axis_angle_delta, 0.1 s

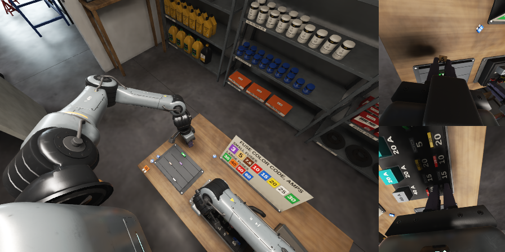R 261 51 61, 0 0 -100, -98 -19 0, 14. L 381 338 75, 5 -25 -97, 1 -97 25, 18. Base. Camera 196 55 892, 26 40 -88, 84 -55 0

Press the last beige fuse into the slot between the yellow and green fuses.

right position: 0.0 0.0 0.7; rotation: -0.05 -0.05 1.00 0.3
left position: -1.3 -4.7 0.9; rotation: -0.29 -0.37 -0.88 23.5; gripper: 0.9
base: 0.0 0.0 0.0
